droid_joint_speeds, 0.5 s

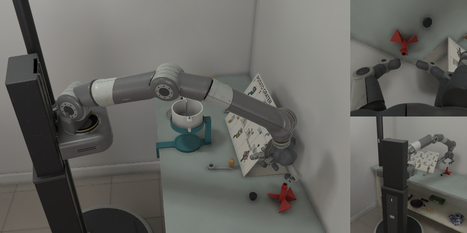R joints 34 64 8 50 -17 70 -159, 750 -355 156, 19 7 -98, -31 95 1, 36, tips 0 -31 158, 30 125 157, 0 28 160, -30 125 157. Torso joints 783. Base. Camera 109 -1257 1212, 20 78 -60, 96 -27 -3

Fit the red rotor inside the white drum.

[-0.03, 0.21, -0.02, -0.31, -0.05, 0.12, -0.05, 0.77, 0.000, 0.000, 0.000, 0.000, 0.000, 0.000, 0.000, 0.000, 0.000, 0.000, 0.000, 0.000, 0.000, 0.000, 0.000, 0.000]
